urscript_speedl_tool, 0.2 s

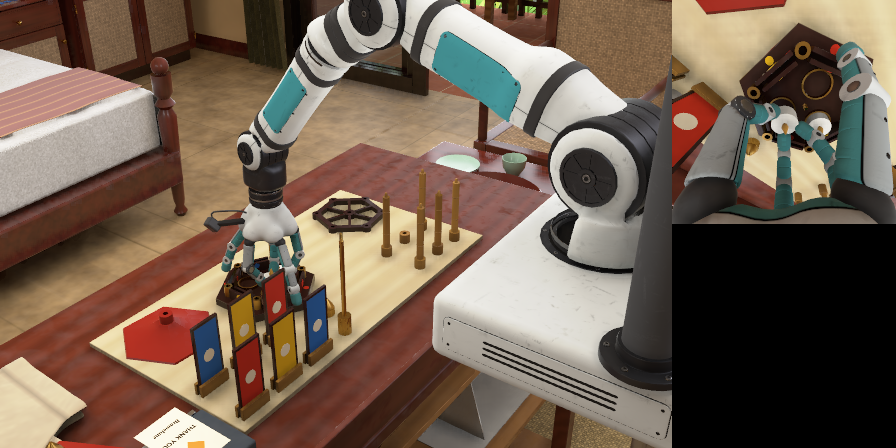R -150 806 1268, -2 100 -3, 66 4 75, 28, tips 0 -21 146, 89 -29 145, 13 19 146, -13 18 145, -94 -30 144. Base. Camera 875, -2 49 87, 100 4 0

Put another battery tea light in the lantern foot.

speedl(in_tool([-0.004, -0.011, 0.035, 0.01, 0.02, 0.00]), a=5)
rq_move(234)
set_thumb([0.000, 0.000, 0.000])
set_index([0.000, 0.000, 0.000])
set_middle([0.000, 0.000, 0.000])
set_ring([0.000, 0.000, 0.000])
set_little([0.000, 0.000, 0.000])
set_base([0.000, 0.000, 0.00])
